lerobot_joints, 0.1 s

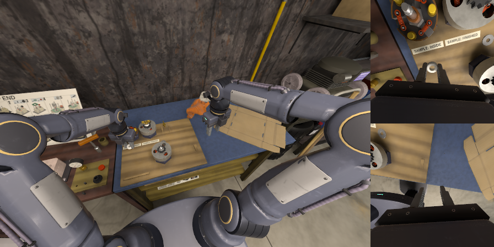R joints 19 5 28 107 -23 73 0, 375 -245 204, -1 0 -100, 26 -96 0, 40. L joints -14 35 -7 95 -20 55 0, 487 167 78, 0 0 -100, -34 -94 0, 25. Torso joints 504. Base. Camera 49 -21 666, 65 -18 -74, -27 -96 0
{"right_j1.pos": 19.5, "right_j2.pos": 4.7, "right_j3.pos": 27.7, "right_j4.pos": 107.0, "right_j5.pos": -23.1, "right_j6.pos": 73.5, "right_j7.pos": 0.5, "right_grip.pos": 36, "left_j1.pos": -13.7, "left_j2.pos": 34.5, "left_j3.pos": -7.0, "left_j4.pos": 95.4, "left_j5.pos": -19.5, "left_j6.pos": 54.9, "left_j7.pos": 0.1, "left_grip.pos": 23, "t1.pos": 503.6, "forward.pos": 0.0, "left.pos": 0.0, "turn_left.pos": 0.0}

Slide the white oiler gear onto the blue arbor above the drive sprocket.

{"right_j1.pos": 19.5, "right_j2.pos": 4.7, "right_j3.pos": 27.7, "right_j4.pos": 107.0, "right_j5.pos": -23.1, "right_j6.pos": 73.5, "right_j7.pos": 0.5, "right_grip.pos": 36, "left_j1.pos": -19.7, "left_j2.pos": 32.8, "left_j3.pos": -6.1, "left_j4.pos": 97.0, "left_j5.pos": -19.1, "left_j6.pos": 57.3, "left_j7.pos": 6.1, "left_grip.pos": 20, "t1.pos": 503.5, "forward.pos": -0.2, "left.pos": 0.2, "turn_left.pos": 0.0}
